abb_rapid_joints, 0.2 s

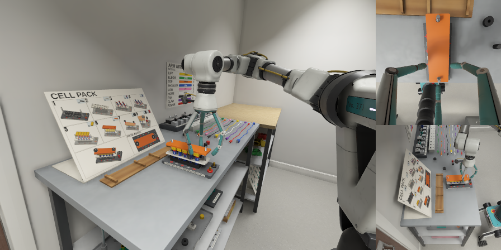R joints 122 50 -107 118 -76 86 13, 428 -150 80, 1 -2 -100, -61 -79 1, 74, tips 0 -43 200, 38 22 200, -37 21 199. Torso joints 258. Base. Camera 278 393 325, 35 -90 -27, -93 -37 5
MoveAbsJ [121.6,49.8,-107.1,118.4,-76.4,85.8,13.2], vmax, fine, tool0;
g_MoveTo 73.7;
Set_thumb [0.0,-43.1,199.7];
Set_index [37.7,21.7,199.5];
Set_middle [-37.5,21.4,199.1];
Set_torso [257.8];
Set_base [0.0,0.0,0.0];

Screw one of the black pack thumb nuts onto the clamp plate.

MoveAbsJ [122.7,50.0,-106.2,118.1,-75.0,87.1,12.8], vmax, fine, tool0;
g_MoveTo 73.8;
Set_thumb [0.0,-43.1,199.8];
Set_index [38.4,22.1,199.5];
Set_middle [-37.8,21.5,199.1];
Set_base [0.0,0.2,0.0];
